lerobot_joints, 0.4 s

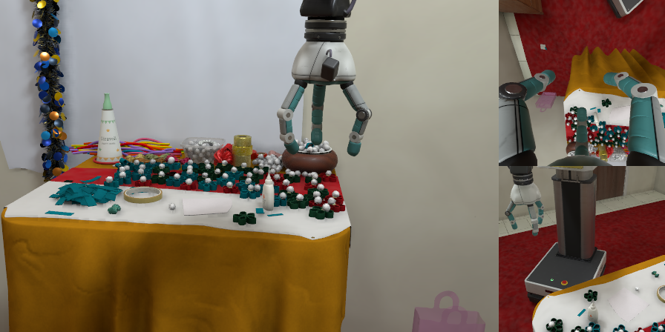R joints -15 91 126 0 -90 -93, 686 168 985, 0 -1 -100, -31 95 -1, 80, tips 0 -53 147, 40 23 147, -40 23 147. Torso joints 747. Camera 112 -353 1142, 62 74 -25, 77 -64 2
{"j1.pos": -14.9, "j2.pos": 90.6, "j3.pos": 126.1, "j4.pos": -0.3, "j5.pos": -89.8, "j6.pos": -93.0, "grip.pos": 57, "thumb_x.pos": 0.0, "thumb_y.pos": -53.4, "thumb_z.pos": 147.0, "index_x.pos": 39.5, "index_y.pos": 22.9, "index_z.pos": 147.0, "middle_x.pos": -39.5, "middle_y.pos": 22.9, "middle_z.pos": 147.1, "t1.pos": 746.8}

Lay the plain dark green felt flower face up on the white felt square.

{"j1.pos": -22.2, "j2.pos": 119.4, "j3.pos": 153.8, "j4.pos": 0.1, "j5.pos": -90.1, "j6.pos": -94.4, "grip.pos": 43, "thumb_x.pos": 0.0, "thumb_y.pos": -39.4, "thumb_z.pos": 147.0, "index_x.pos": 32.7, "index_y.pos": 19.2, "index_z.pos": 147.1, "middle_x.pos": -32.7, "middle_y.pos": 19.2, "middle_z.pos": 147.1, "t1.pos": 746.8}
